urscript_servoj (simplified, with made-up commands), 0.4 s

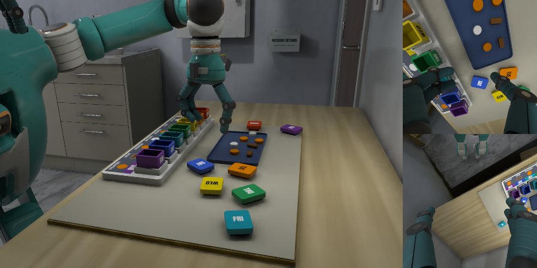R joints 153 54 -77 99 131 -101 -6, 370 -36 307, 0 0 -100, 0 100 0, 126, tips 0 -75 146, 12 74 147, -12 74 147. L joints 111 98 -77 112 -75 88 41, 453 355 91, 0 -1 -100, 100 2 0, 63, tips 0 47 145, 12 -34 136, -12 -32 133. Torso joints 383. Base. Camera 923 -162 310, -65 69 -33, 73 68 -3
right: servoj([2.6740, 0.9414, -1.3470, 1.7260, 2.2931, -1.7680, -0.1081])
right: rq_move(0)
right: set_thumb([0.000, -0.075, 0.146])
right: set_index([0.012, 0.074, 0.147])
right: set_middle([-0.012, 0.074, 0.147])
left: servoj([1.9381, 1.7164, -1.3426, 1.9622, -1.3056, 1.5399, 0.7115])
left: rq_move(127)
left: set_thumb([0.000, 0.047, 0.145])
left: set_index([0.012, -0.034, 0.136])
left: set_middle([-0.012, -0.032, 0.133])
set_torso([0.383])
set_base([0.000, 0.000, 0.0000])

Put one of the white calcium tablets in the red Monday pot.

left: servoj([1.8430, 1.7853, -1.3510, 1.8261, -1.3289, 1.4941, 0.2642])
left: rq_move(181)
left: set_thumb([0.000, 0.029, 0.129])
left: set_index([0.012, -0.023, 0.131])
left: set_middle([-0.012, -0.021, 0.131])
